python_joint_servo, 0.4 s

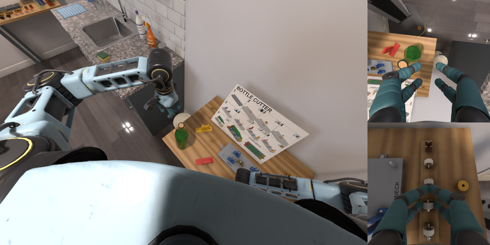R joints 34 53 -111 104 40 -75 -65, 120 -325 40, -30 -42 -85, -81 59 0, 0, tips 19 -5 131, 19 7 131, -19 16 131, -19 -18 131. L joints 64 47 -70 124 -105 100 133, 377 138 354, 1 0 -100, 51 86 1, 26, tips 18 21 131, 19 -21 131, -19 -21 131, -19 20 131. Torso joints 944. Base. Camera 114 13 804, 44 10 -89, 22 -98 0
right.servo_j([0.592, 0.923, -1.939, 1.816, 0.691, -1.317, -1.134])
right.gripper.move(0.000)
right.move_thumb(0.019, -0.005, 0.131)
right.move_index(0.019, 0.007, 0.131)
right.move_middle(-0.019, 0.016, 0.131)
right.move_ring(-0.019, -0.018, 0.131)
left.servo_j([1.116, 0.816, -1.229, 2.170, -1.836, 1.743, 2.318])
left.gripper.move(0.026)
left.move_thumb(0.018, 0.021, 0.131)
left.move_index(0.019, -0.021, 0.131)
left.move_middle(-0.019, -0.021, 0.131)
left.move_ring(-0.019, 0.020, 0.131)
torso.move(0.944)
base.move(0.000, 0.000, 0.000)

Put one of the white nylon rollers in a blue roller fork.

right.servo_j([0.664, 0.983, -1.959, 1.911, 0.720, -1.357, -1.142])
right.move_thumb(0.019, -0.002, 0.129)
right.move_index(0.019, 0.000, 0.129)
right.move_middle(-0.019, 0.011, 0.129)
right.move_ring(-0.019, -0.014, 0.129)
left.servo_j([1.117, 0.816, -1.228, 2.170, -1.835, 1.744, 2.319])
left.move_thumb(0.018, 0.021, 0.132)
left.move_middle(-0.019, -0.022, 0.131)
left.move_ring(-0.019, 0.021, 0.131)
